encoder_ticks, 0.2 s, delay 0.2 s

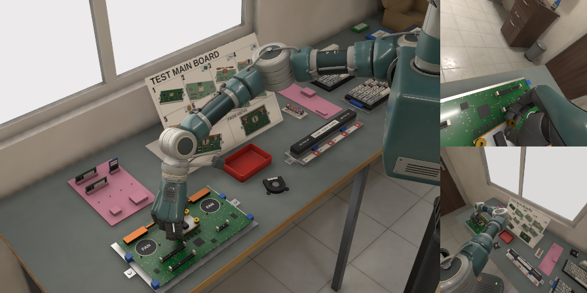R joints 76 6 -99 64 104 -50 -46, 539 160 850, 1 -9 -100, -9 99 -9, 7, tips 15 36 124, 23 58 125, 6 58 125, -10 40 62, -21 39 56. Torso joints 731. Base. Camera 189 948 1802, 23 -75 -63, -96 -29 0
2911,2115,917,2777,3237,1483,1527,7,15,36,124,23,58,125,6,58,125,-10,40,62,-21,39,56,731,0,0,2048

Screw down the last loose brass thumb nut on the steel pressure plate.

2972,2151,815,2935,2918,1622,2218,0,17,46,121,22,51,123,6,51,121,-9,40,58,-21,39,53,732,0,0,2048
